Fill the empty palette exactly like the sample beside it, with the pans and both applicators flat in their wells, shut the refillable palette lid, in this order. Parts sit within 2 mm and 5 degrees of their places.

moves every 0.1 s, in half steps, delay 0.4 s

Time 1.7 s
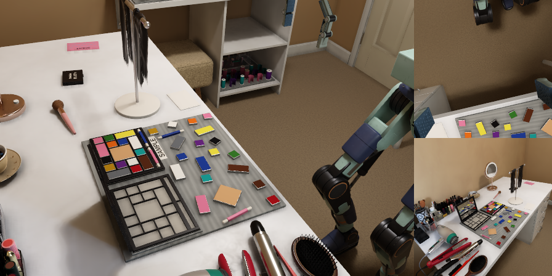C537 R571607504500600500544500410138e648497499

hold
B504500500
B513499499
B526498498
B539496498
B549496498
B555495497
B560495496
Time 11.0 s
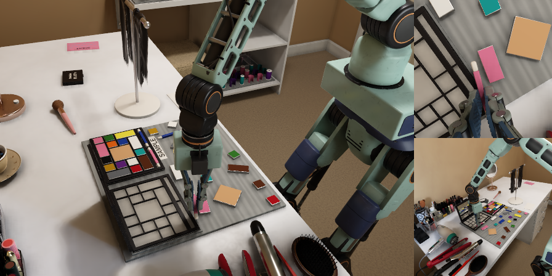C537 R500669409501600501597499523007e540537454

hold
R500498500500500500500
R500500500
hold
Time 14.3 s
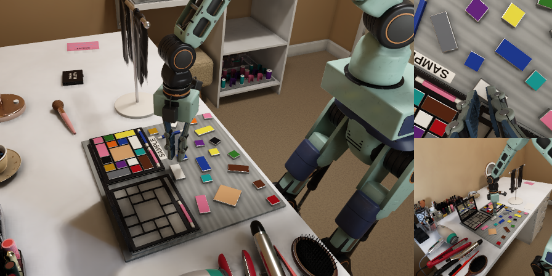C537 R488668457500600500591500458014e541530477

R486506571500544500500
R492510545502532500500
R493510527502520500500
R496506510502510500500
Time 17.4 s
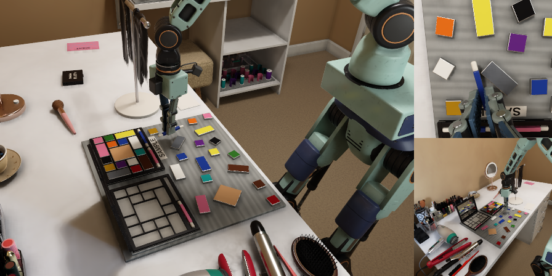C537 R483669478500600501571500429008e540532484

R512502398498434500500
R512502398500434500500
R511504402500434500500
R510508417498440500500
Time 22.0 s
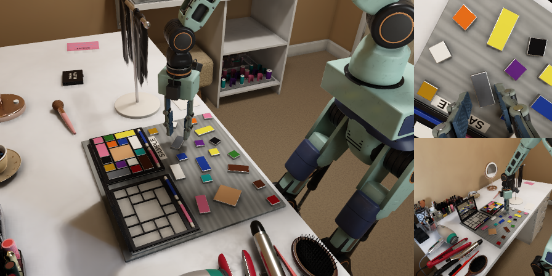C537 R489669478500600500595500469038e542530490

R500522500
R498514500
R500508500
R500504500
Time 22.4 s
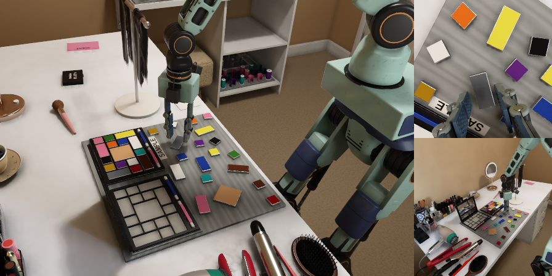C537 R489673477500600501595500470038e540533489

hold
hold
hold
R500500500500500500486
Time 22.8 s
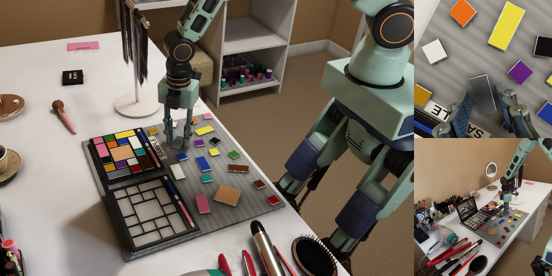C537 R489676478500600501595500470038e539534489

hold
hold
hold
R500492500
R500478500500500500496
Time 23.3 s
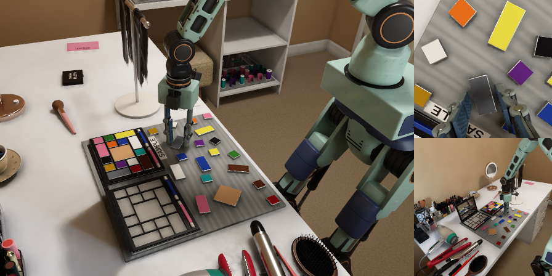C537 R489676477500600501595500470032e539535489

R498468487500504500500
R495464469500512500500
R492470440500518498500
R487480412500524498500
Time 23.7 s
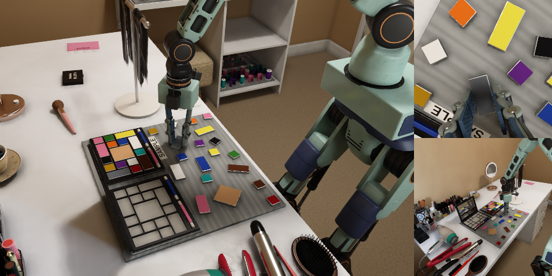C537 R489675477500600501595500470026e540533489

R484490396500528500500
R485496390500528502500
R484500392500526502500
R484500392500528500500
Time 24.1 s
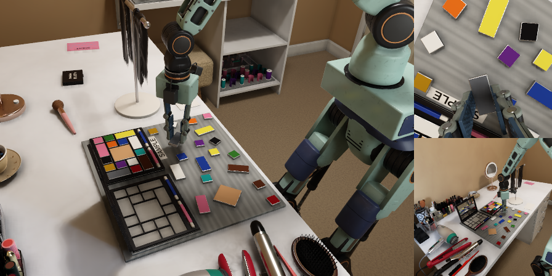C537 R488668468501600501592500460026e541530481

R484500392500528500500
R486500392500528502500
R486500392498528502500
R484502392498528500500
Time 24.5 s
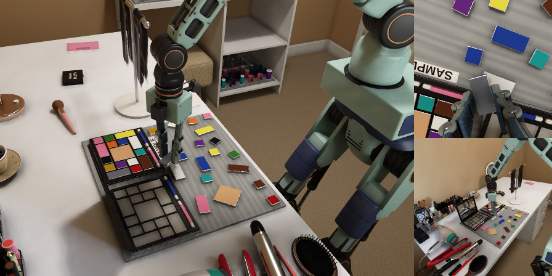C537 R484667444501600501581500441026e539534465

R482502391500526500500
R484502392500526502500
R486504404500526502500
R489508421498524502500
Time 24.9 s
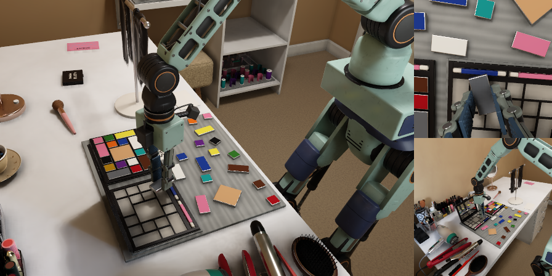C537 R481667420501600501566500425026e539542450

R491512448498518502500
R495512471498512500500
R498510486500508500500
R499506496
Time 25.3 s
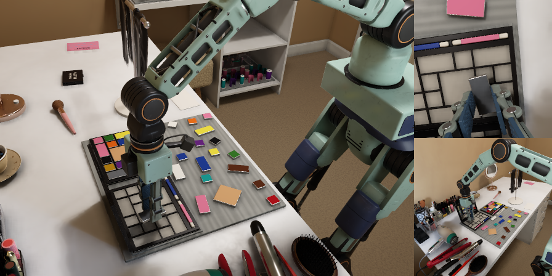C537 R477668398501600501550501413026e539554437

hold
hold
hold
R498510498500500498500
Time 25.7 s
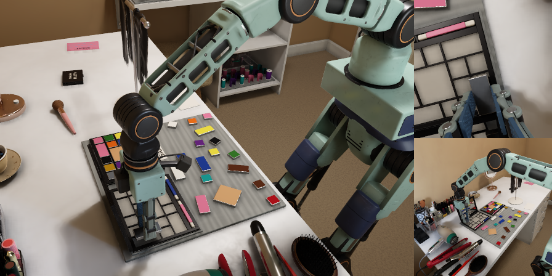C537 R476670392501600501542501409026e539558434

R498518498
R498518500
R500512500
R498508500
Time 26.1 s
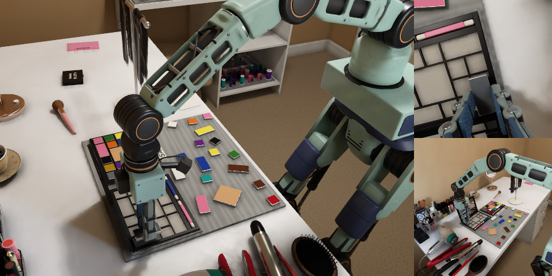C537 R476670392501600501542501409026e539559434

R500508500
hold
hold
hold
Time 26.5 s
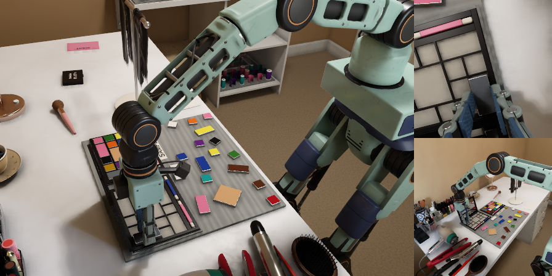C537 R476674392502600501542500409026e539562433

hold
hold
R500500500500500500511
hold
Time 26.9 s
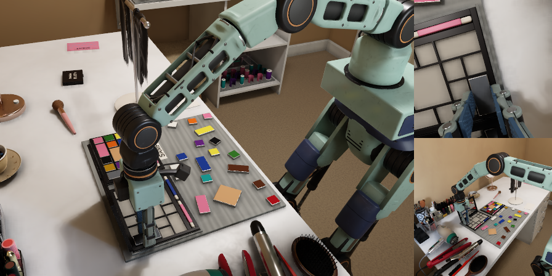C537 R476675391502600501542500409026e538562433

hold
hold
R500498500
R500486500
R501474504
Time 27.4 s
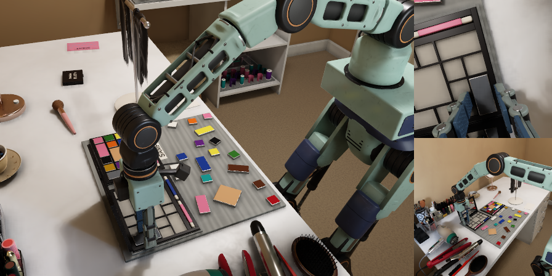C537 R476675392502600501542500409037e538562433

R512470526500496500500
R525472555500492500500
R536480583498490500500
R545488603498488500500
R550496610500486500500
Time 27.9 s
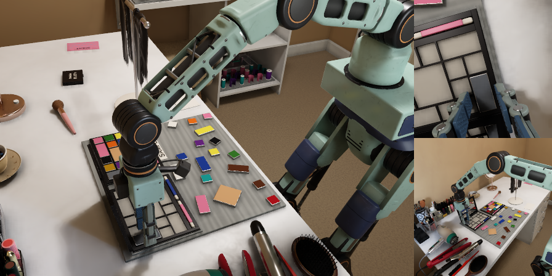C537 R476671393502600501543500410037e539556435

R551500614500486500500
R553502615500486498500
R553500615502486498500
R552500611502486500500
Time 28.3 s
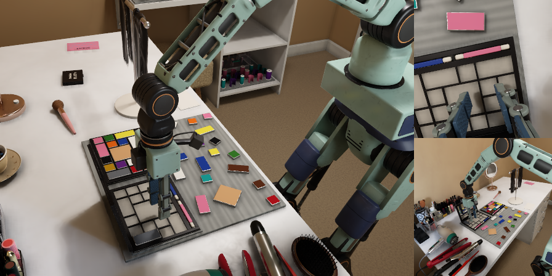C537 R485667412500600500550500413037e542538447

R550500612500486500500
R549502614500486500500
R551502614500486498500
R551502612500486498500
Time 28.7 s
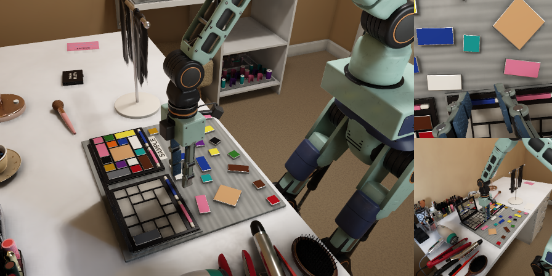C537 R496667437500600500559500420037e546527461

R548502610500486500500
R541504590500488500500
R530504570500490500500
R521508544502492500500
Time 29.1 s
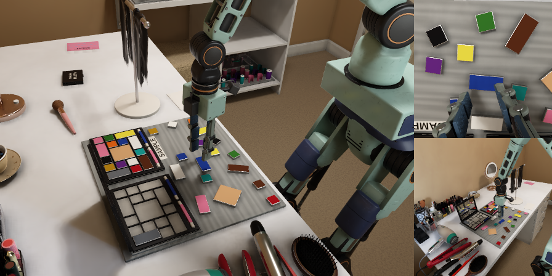C537 R508667462499600499568500426037e550520477

R512510526502494500500
hold
hold
R500500500
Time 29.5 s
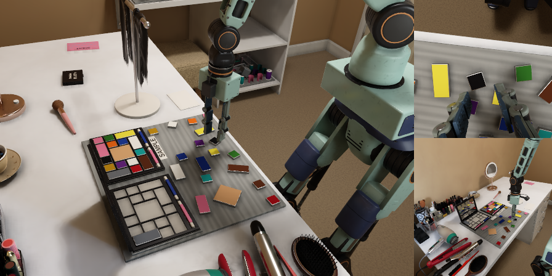C537 R516668480498600498574500433037e552518488

hold
hold
hold
R500514500
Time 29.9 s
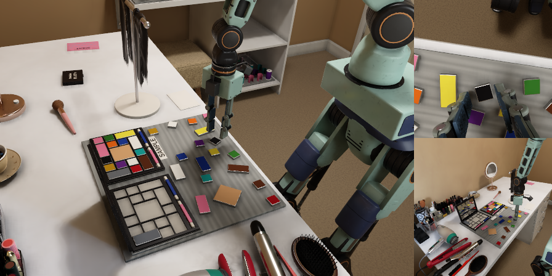C537 R517669482498600499575500434037e552518489

R500528500
R500528500
R500520500
R500514500
R500508500
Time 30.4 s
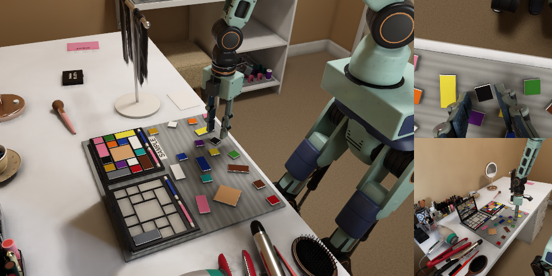C537 R517671482499600499575500434037e550521488

R500504500
hold
hold
hold
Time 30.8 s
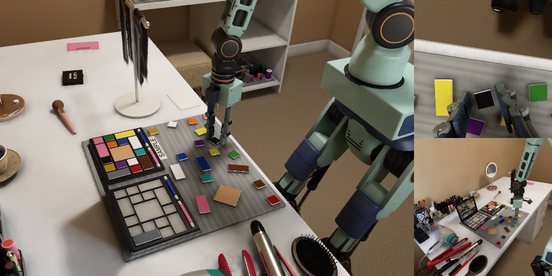C537 R517676482499600499575500434037e547523488

R500500500500500500486
hold
hold
hold
hold
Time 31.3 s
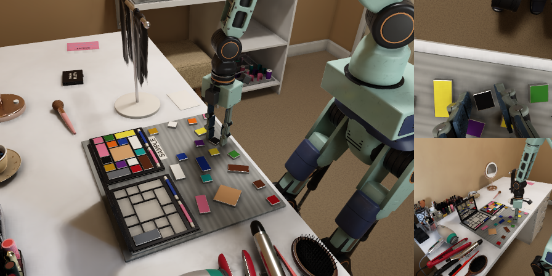C537 R517676482499600499575500434037e547523488

hold
R500492500500500500496
R500480500
R494470489500502500500
R481464468500506500500
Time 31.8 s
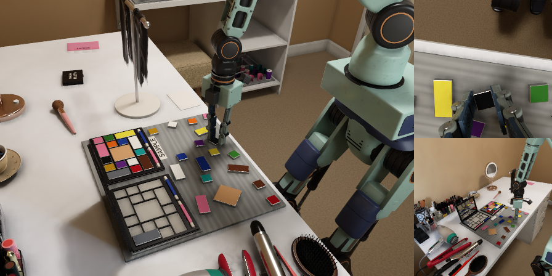C537 R517676482499600499575500434026e547523488

R465470443500510498500
R449480420500512498500
R439492406500514500500
R438496402500514502500
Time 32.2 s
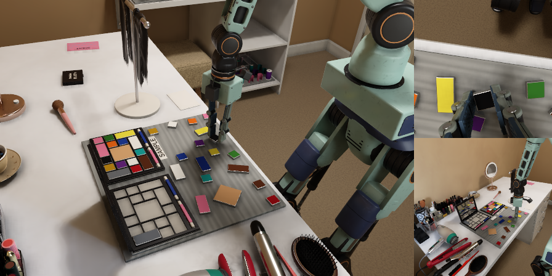C537 R516671481498600499574500433026e551519486

R438500400498514502500
R438500400498514502500
R438502402500514502500
R438500402500514502500
